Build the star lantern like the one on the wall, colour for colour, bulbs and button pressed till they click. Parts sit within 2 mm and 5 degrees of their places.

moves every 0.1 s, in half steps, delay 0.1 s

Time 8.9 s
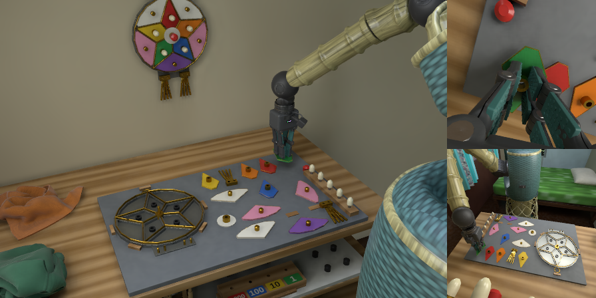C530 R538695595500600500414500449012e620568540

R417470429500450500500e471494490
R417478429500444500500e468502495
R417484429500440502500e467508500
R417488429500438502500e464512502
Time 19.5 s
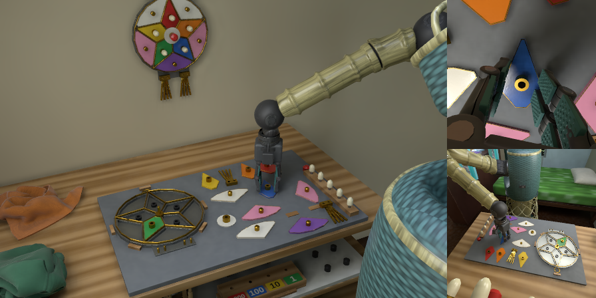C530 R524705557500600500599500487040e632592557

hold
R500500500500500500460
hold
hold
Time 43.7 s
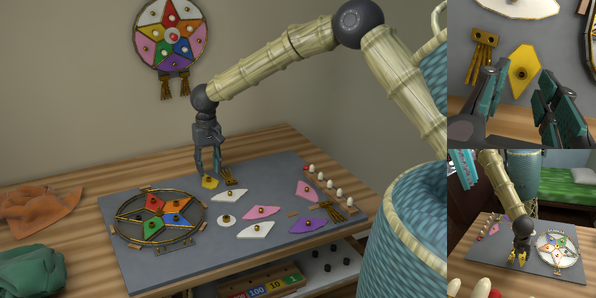C530 R478696570500600500405500470040e572576528

R498526500
R500530500
R500530500
R500526500
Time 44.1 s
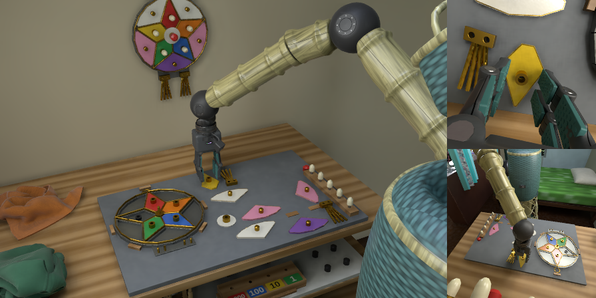C530 R478702571500600500405500469040e571579529

R500518500
R500510500
R500504500
R500502500500500500460
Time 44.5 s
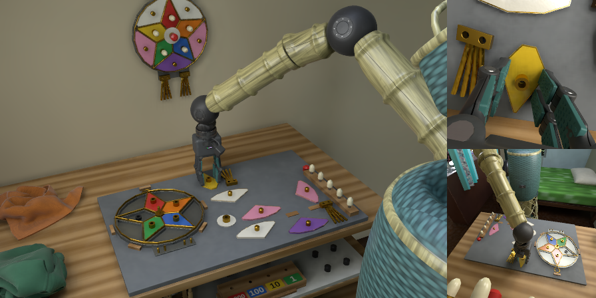C530 R478705571500600500405500469040e569581529

hold
hold
hold
hold
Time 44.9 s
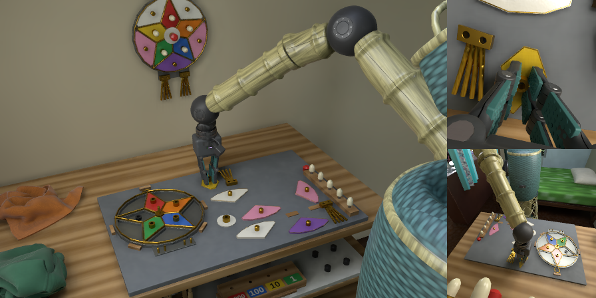C530 R478705571500600500405500469013e569581529

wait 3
R500484498
R495466495
R484448485500492500500e510482491
R471444472500480500500
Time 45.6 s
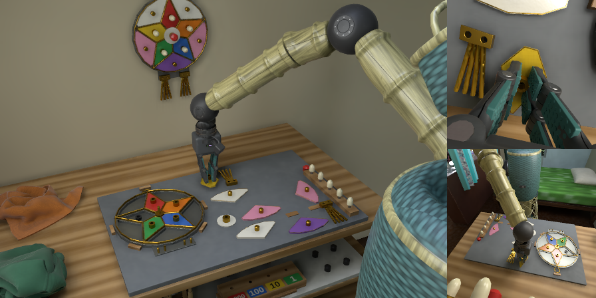C530 R477702571500600500405500469012e570579528

R455450457500466500500
R439460441500454500500
R431474434500446500500
R429484435500442500500
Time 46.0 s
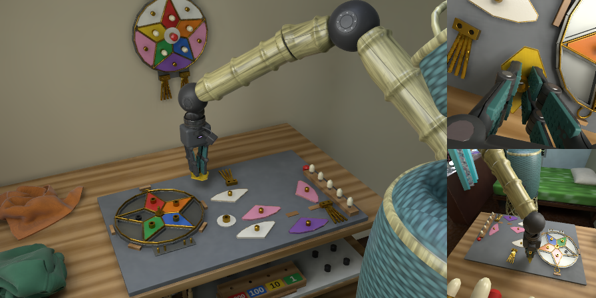C530 R468691562500600500415500448012e568577525

R431492436498442500500e468526495
R433494436499440502500e469528497
R433498436500440502500e463530492
R431502434500442502500
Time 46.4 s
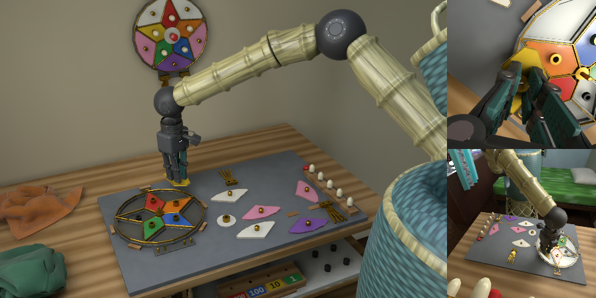C530 R453689548500600500445500417012e561582523

R426504431500444502500
R428508433500446500500
R436510437498456500500
R444514447499466502500
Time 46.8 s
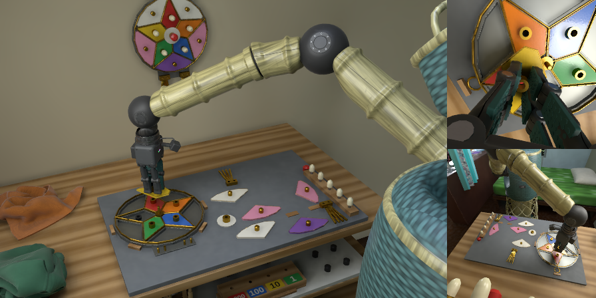C530 R438689533501600501484501401012e550589519

R460520462500480502500e468530487
R474522475500490502500
R487516487
hold
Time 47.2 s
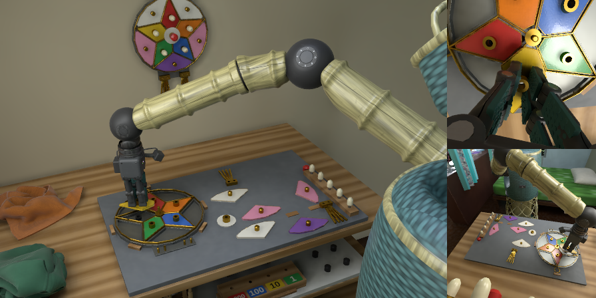C530 R429693524500600500501500400012e543596515

hold
R500498500
hold
R500506498
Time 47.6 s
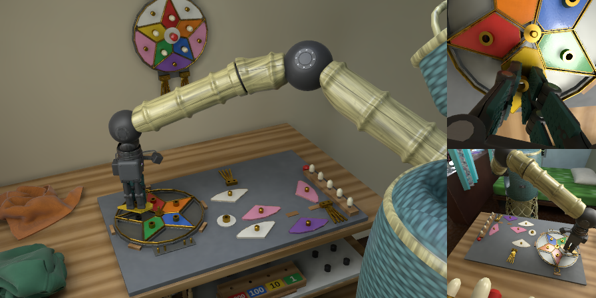C530 R428694523500600500502500400012e542596515

R502514500
R502520500500498500500
R500520500
R500518500
